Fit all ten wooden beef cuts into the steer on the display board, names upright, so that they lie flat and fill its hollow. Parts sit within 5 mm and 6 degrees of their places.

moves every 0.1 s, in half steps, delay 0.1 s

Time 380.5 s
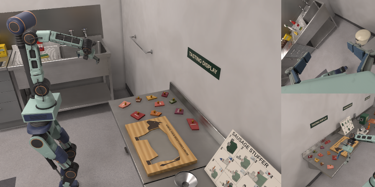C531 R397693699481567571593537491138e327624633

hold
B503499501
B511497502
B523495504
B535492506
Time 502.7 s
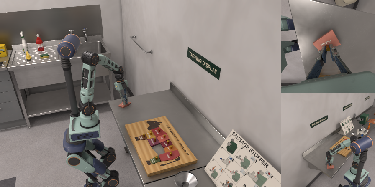C531 R466782686517597482574500567014e413664637

R531440478500496500500
R546440466500494500500
R564448456500492500500
R577456445498490499500
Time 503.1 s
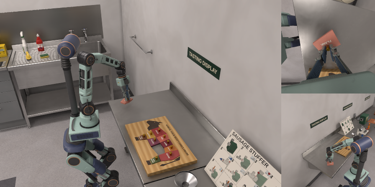C531 R473769680517597483571499570014e408663633

R582474440498490499500
R581488442498488499500
R581496442498488499500
R579498441501490498500
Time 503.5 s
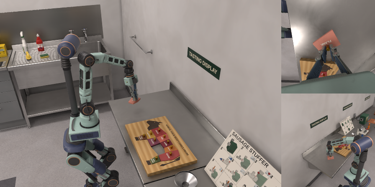C531 R491764667518597484565500576014e412664632

R577500440501490498500
R574500441499488497500
R572500442498488499500
R570498441498490499500
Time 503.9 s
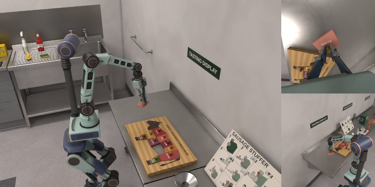C531 R508764654520597486558500581014e420665631

R570498441501490498500e539510483
R566500440501490498500
R563500441499490497500
R559500444499488497500
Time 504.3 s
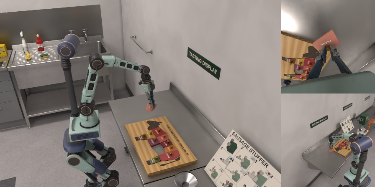C531 R521764643520597488553500585014e427667628

R555498443498488499500
R550498443500490500500
R547500444501490498500
R545500445501490498500
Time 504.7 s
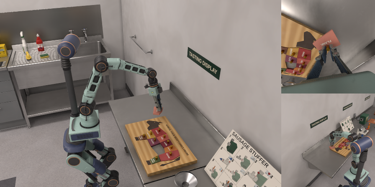C531 R534764630521597489545500589014e436670624

R540498445498488499500
R536498444498488499500
R531500444500490500500
R528500447501490498500
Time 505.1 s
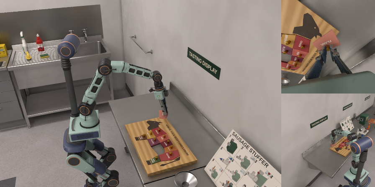C531 R544764616523597492536500593014e444674618

R525500447499490497500
R520498447498490499500
R516498447500488500500
R511500447500488500500
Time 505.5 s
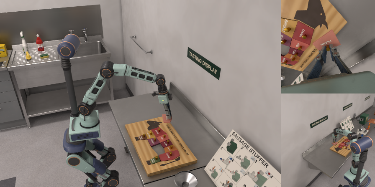C531 R549764606524597493530500595014e446676614

R509500448498490499500
R505500450498490499500
R501500450500490500500e501508469
R497498448500490500500
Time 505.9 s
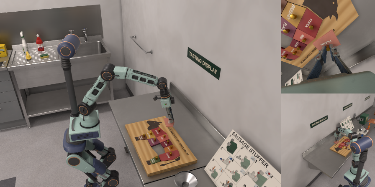C531 R551764593524597495520500598014e448679607

R494498449500490500500
R491500451500488500500
R487500449500490500500
R483498449500490500500
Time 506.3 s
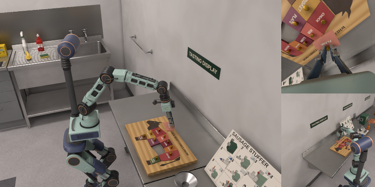C531 R549764583524597497513499599014e448679603

R482500451500490500500
R481500453500488500500
R476500452500488500500
R472498452500490500500
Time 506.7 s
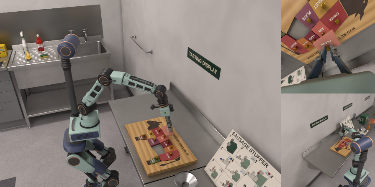C531 R545764571525597500504499600014e445680596

R470498451500490500500
R470500451500490500500
R469504453499490502500
R467508452499488502500
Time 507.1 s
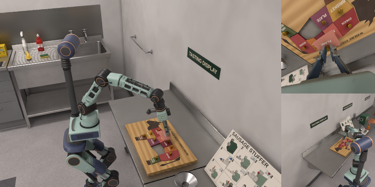C531 R538764560525597502496499600014e441680592

R467518452500490500500
R468528455500490500500
R472534464500492500500
R477534471500494500500
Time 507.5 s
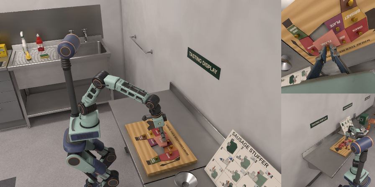C531 R531769550524597504488499599014e438681587

R486526481498496499500
R491520491
R497510496
R500506500
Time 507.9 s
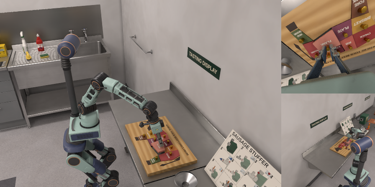C531 R528774546525597504485500599014e438681585

hold
R500502500
hold
hold
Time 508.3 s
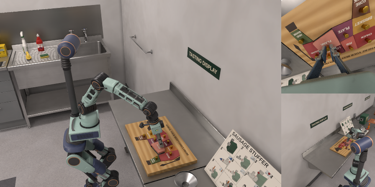C531 R529775546524597504485500599014e438682585

hold
R500502500
R500506500502500501500
R500510500
R501510498
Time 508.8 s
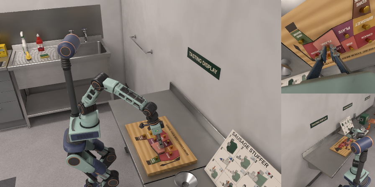C531 R529776546524597504485499599014e438682585

R500512500
R500514500
R500512500
R500508500
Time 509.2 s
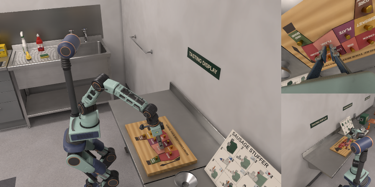C531 R529779546524597505485499599014e439683584

R500504500
R500502500
hold
hold
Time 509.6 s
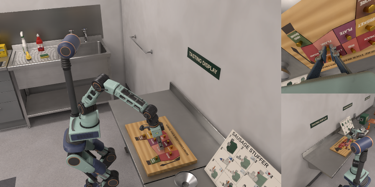C531 R529780546524597504485499599014e439683584

R500500500500500500519
hold
hold
hold
hold
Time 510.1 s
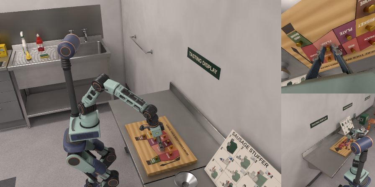C531 R529780546524597504485499599034e439683584

hold
R500498500
R500490500
R497478501
R494466503
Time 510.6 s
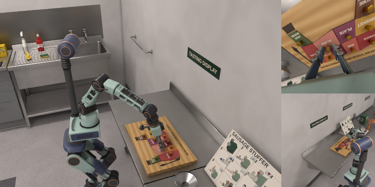C531 R528777546524597504485499599034e438682584

R488456509500498500500
R479448513
R469442519
R462438522
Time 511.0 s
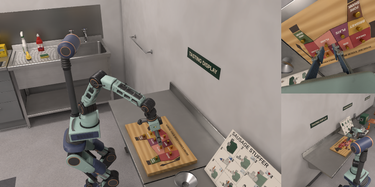C531 R524766549524597504485499599034e433677589

R464440523500498500500
R467446523
R474456518
R483464509
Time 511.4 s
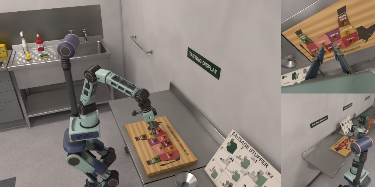C531 R517754554525597504484500599034e426671596

R494478503
R500490500
R500498500
hold
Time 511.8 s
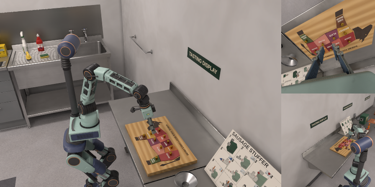C531 R516751554524597504484500599034e425671597

hold
hold
hold
hold
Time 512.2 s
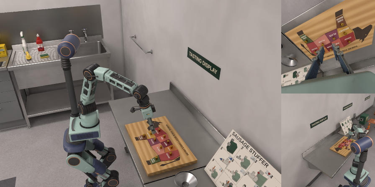C531 R516751554524597505484499599034e425671597

hold
hold
hold
hold
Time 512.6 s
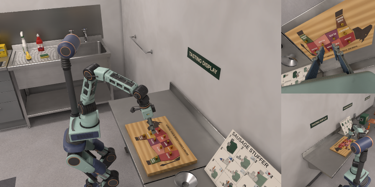C531 R516751554524597505484499599034e425671597

done
